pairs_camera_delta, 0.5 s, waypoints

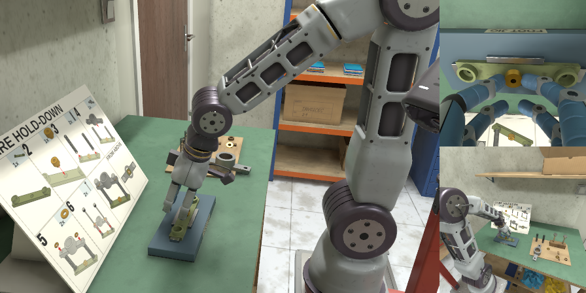R -93 132 853, -31 78 54, -19 51 -84, 17, tips 18 -16 147, 18 18 147, -18 14 146, -18 -13 146. Base. Camera 533, 3 -91 -42

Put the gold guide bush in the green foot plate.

position x=+0 y=+3 z=-1 rotation rx=-1.8 ry=+0.0 rz=+0.0 grip=-15 thumb thumb_x=+0 thumb_y=+1 thumb_z=+0 index index_x=+0 index_y=-2 index_z=-1 middle middle_x=+0 middle_y=+2 middle_z=+0 ring ring_x=+0 ring_y=-2 ring_z=+0 | base forward=+0 left=+0 turn_left=+0.0
